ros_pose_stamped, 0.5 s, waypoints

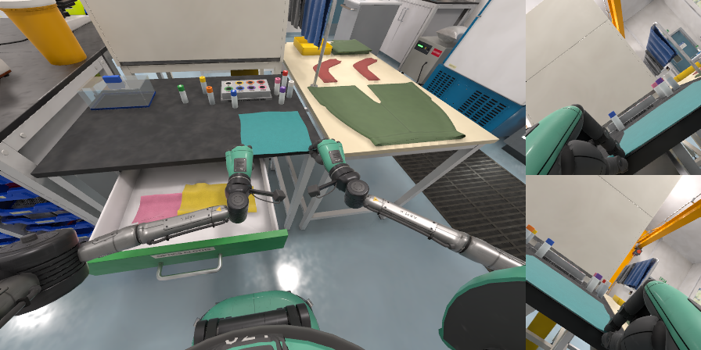R 569 -249 829, 75 8 -65, 65 4 76, 0, tips 15 42 125, 16 54 126, 6 45 63, -10 43 56, -22 42 51. L 568 -27 830, 76 -9 -64, -64 5 -77, 0, tips 17 -40 126, 20 -53 126, 6 -45 63, -10 -43 56, -22 -42 51. Base. Head -8 42. Camera 154 -11 1249, 61 -10 -78, -14 -99 2
right_pose: {position: {x: 0.5688, y: -0.2488, z: 0.8289}, orientation: {x: 0.616, y: 0.668, z: 0.315, w: 0.273}}
right_gripper: {position: 0.0000}
right_thumb: {thumb_x: 0.0146, thumb_y: 0.0416, thumb_z: 0.1249}
right_index: {index_x: 0.0161, index_y: 0.0544, index_z: 0.1264}
right_middle: {middle_x: 0.0063, middle_y: 0.0449, middle_z: 0.0628}
right_ring: {ring_x: -0.0100, ring_y: 0.0431, ring_z: 0.0558}
right_little: {little_x: -0.0218, little_y: 0.0418, little_z: 0.0506}
left_pose: {position: {x: 0.5683, y: -0.0267, z: 0.8302}, orientation: {x: -0.609, y: 0.671, z: -0.320, w: 0.276}}
left_gripper: {position: 0.0000}
left_thumb: {thumb_x: 0.0174, thumb_y: -0.0402, thumb_z: 0.1259}
left_index: {index_x: 0.0197, index_y: -0.0527, index_z: 0.1263}
left_middle: {middle_x: 0.0064, middle_y: -0.0448, middle_z: 0.0628}
left_ring: {ring_x: -0.0102, ring_y: -0.0430, ring_z: 0.0562}
left_little: {little_x: -0.0220, little_y: -0.0417, little_z: 0.0510}
base: {forward: 0.0000, left: 0.0000, turn_left: 0.000}
head: {pan: -0.138, tilt: 0.733}

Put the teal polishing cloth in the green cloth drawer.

right_pose: {position: {x: 0.5491, y: -0.2351, z: 1.0223}, orientation: {x: 0.667, y: 0.714, z: 0.173, w: 0.122}}
right_thumb: {thumb_x: 0.0168, thumb_y: 0.0583, thumb_z: 0.1187}
right_index: {index_x: 0.0203, index_y: 0.0345, index_z: 0.1187}
right_middle: {middle_x: 0.0063, middle_y: 0.0449, middle_z: 0.0627}
right_ring: {ring_x: -0.0101, ring_y: 0.0434, ring_z: 0.0556}
right_little: {little_x: -0.0214, little_y: 0.0418, little_z: 0.0506}
left_pose: {position: {x: 0.5508, y: -0.0155, z: 1.0227}, orientation: {x: -0.664, y: 0.715, z: -0.182, w: 0.122}}
left_thumb: {thumb_x: 0.0163, thumb_y: -0.0597, thumb_z: 0.1187}
left_index: {index_x: 0.0194, index_y: -0.0341, index_z: 0.1185}
left_middle: {middle_x: 0.0064, middle_y: -0.0447, middle_z: 0.0630}
left_ring: {ring_x: -0.0106, ring_y: -0.0426, ring_z: 0.0559}
left_little: {little_x: -0.0216, little_y: -0.0418, little_z: 0.0511}
base: {forward: -0.0002, left: 0.0000, turn_left: 0.000}
